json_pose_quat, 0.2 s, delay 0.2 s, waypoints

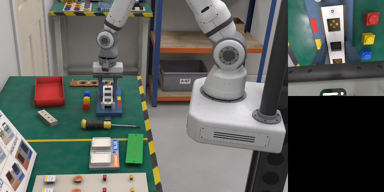R 492 -15 44, 1 0 -100, 96 27 1, 42. Base. Camera 135 1241 691, 15 -88 -45, -98 -19 4
{"arm": {"position": [0.492, -0.015, 0.044], "rotation": [0.003, 0.605, 0.796, 0.002], "gripper": 0.042}, "base": [0.000, 0.000, 0.000]}

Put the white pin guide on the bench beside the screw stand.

{"arm": {"position": [0.493, -0.015, 0.043], "rotation": [0.004, 0.603, 0.798, 0.001], "gripper": 0.032}}
